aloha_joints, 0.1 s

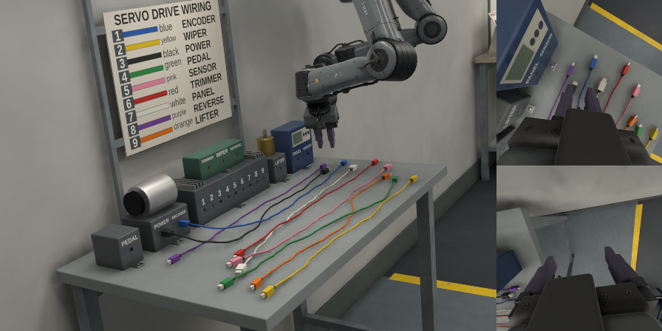R joints -39 4 -6 121 11 -76 14, 221 -238 907, 9 -2 -100, -29 -96 -1, 94. L joints -26 27 -24 118 -58 -52 -1, 162 81 917, -1 -42 -91, -100 3 0, 26. Torso joints 638. Base. Camera -197 2014 1411, 29 -92 -27, -96 -27 -11
[-0.455, 0.474, -0.426, 2.057, -1.004, -0.904, -0.010, 0.27, -0.679, 0.073, -0.112, 2.109, 0.193, -1.333, 0.241, 1.00, 0.638, 0.000, 0.000, 0.000]

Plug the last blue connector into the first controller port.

[-0.435, 0.422, -0.551, 1.976, -0.860, -0.950, -0.175, 0.27, -0.679, 0.071, -0.111, 2.109, 0.192, -1.332, 0.240, 1.00, 0.638, 0.000, 0.000, 0.000]
